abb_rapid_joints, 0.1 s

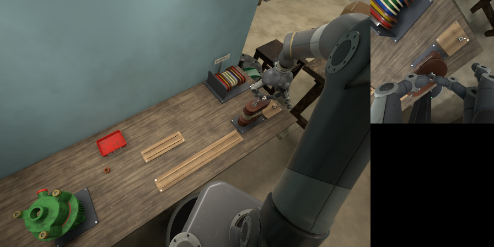R joints -10 34 1 93 -18 61 69, 636 110 192, 0 0 -100, 28 -96 0, 13, tips 0 -20 158, 30 100 173, 0 16 160, -30 112 168. Torso joints 794. Base. Head 29 60. Camera -2 189 846, 44 24 -87, 49 -87 0
MoveAbsJ [-9.9,34.3,1.4,93.3,-17.6,61.3,69.1], vmax, fine, tool0;
g_MoveTo 12.7;
Set_thumb [0.0,-19.9,158.0];
Set_index [30.3,100.1,173.4];
Set_middle [0.0,16.2,159.9];
Set_ring [-30.3,111.5,167.9];
Set_torso [794.2];
Set_base [0.0,0.0,0.0];
Set_head [29.1,60.1];

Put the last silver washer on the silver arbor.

MoveAbsJ [-9.9,34.8,1.3,93.6,-17.3,60.3,69.4], vmax, fine, tool0;
g_MoveTo 0.0;
Set_thumb [0.0,-16.8,156.7];
Set_index [30.3,100.7,173.3];
Set_middle [0.0,11.8,157.5];
Set_ring [-30.3,111.3,168.0];
Set_base [0.1,0.0,0.0];
